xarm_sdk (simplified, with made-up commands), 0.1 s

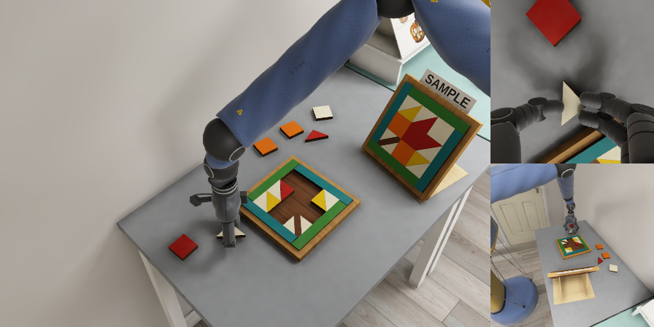R 774 58 20, 0 0 -100, 75 -66 0, 21, tips 0 -23 159, 15 20 160, -15 20 160. Base. Camera 203 460 1045, 52 -43 -74, -68 -73 -6
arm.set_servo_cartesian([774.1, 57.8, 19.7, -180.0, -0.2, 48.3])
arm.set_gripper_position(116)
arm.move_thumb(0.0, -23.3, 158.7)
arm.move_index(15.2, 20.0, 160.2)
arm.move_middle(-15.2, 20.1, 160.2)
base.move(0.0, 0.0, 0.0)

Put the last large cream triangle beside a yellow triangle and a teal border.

arm.set_servo_cartesian([768.9, 41.1, 37.5, -179.9, -0.2, 41.9])
arm.set_gripper_position(34)
arm.move_thumb(0.0, -19.6, 157.4)
arm.move_index(15.2, 16.8, 159.0)
arm.move_middle(-15.2, 17.0, 159.0)
